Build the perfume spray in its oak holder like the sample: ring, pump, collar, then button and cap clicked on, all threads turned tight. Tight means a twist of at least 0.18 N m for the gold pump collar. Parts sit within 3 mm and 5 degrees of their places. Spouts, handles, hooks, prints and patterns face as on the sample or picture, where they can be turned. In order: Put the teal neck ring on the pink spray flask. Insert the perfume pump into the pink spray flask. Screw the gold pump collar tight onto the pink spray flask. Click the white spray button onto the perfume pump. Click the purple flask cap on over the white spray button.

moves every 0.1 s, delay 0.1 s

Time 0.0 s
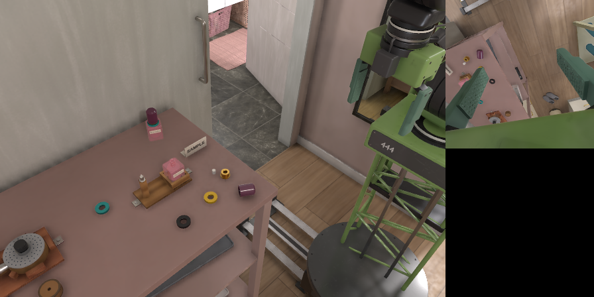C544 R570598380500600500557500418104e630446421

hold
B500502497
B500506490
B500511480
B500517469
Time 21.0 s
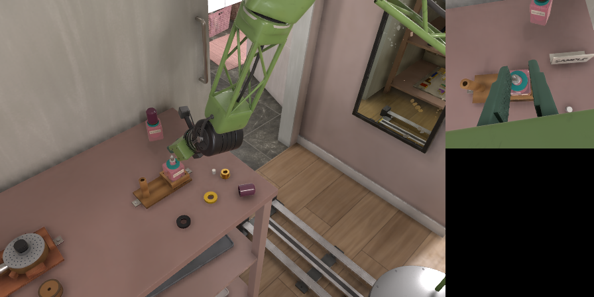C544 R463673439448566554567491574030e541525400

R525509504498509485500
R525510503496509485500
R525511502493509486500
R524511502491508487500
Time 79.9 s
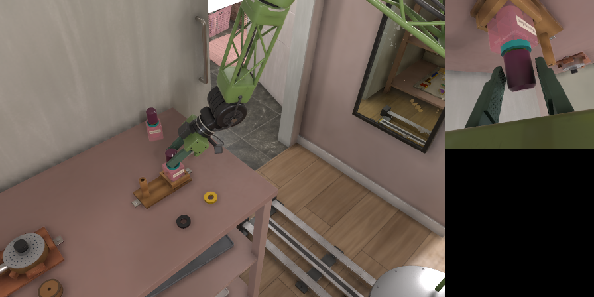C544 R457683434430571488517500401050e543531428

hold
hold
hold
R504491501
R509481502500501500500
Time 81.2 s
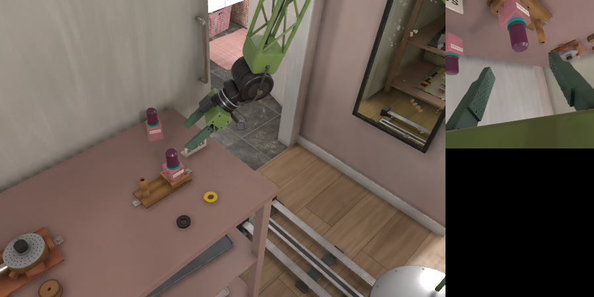C544 R473662437430571491513500401080e558511428

hold
hold
hold
hold
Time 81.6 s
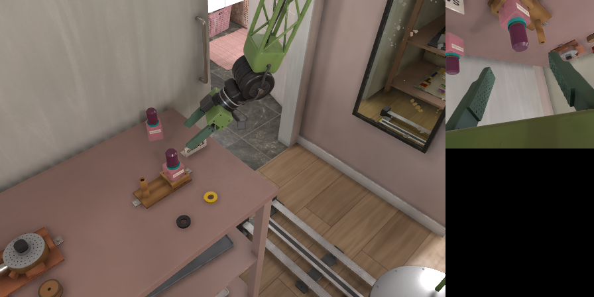C544 R473662437430571491513500401080e558510428

hold
hold
hold
hold
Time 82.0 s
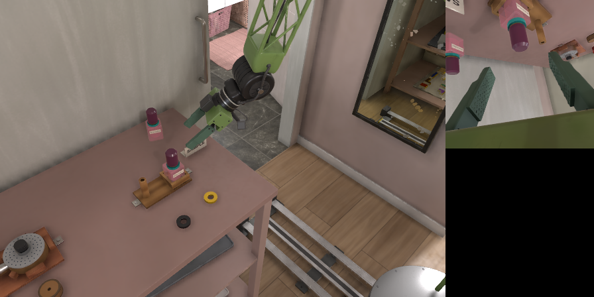C544 R473662437430571491513500401080e558510428

hold
hold
hold
hold
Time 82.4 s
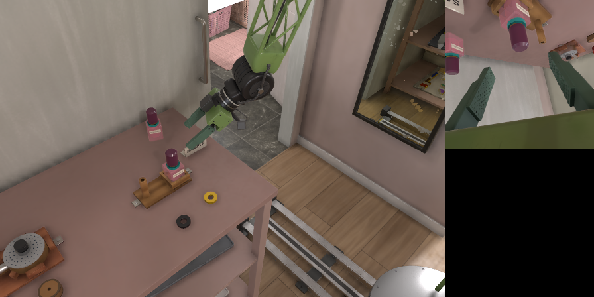C544 R473662437430571491513500401080e558510428

done
